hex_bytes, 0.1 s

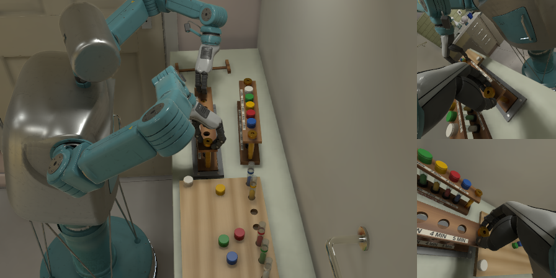R 3 940 911, 0 100 -1, 95 0 -32, 27, tips 15 26 124, 22 68 125, 4 68 125. L -13 940 1160, 0 100 1, 16 -1 99, 28, tips 14 -26 124, 22 -69 125, 4 -69 125. Base. Camera 1066, 0 72 70, 100 0 0

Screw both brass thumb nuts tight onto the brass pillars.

8037FA8047F8803593B588008008008008008008008008008008008008067F8596B42800800800800800800800800800800800800
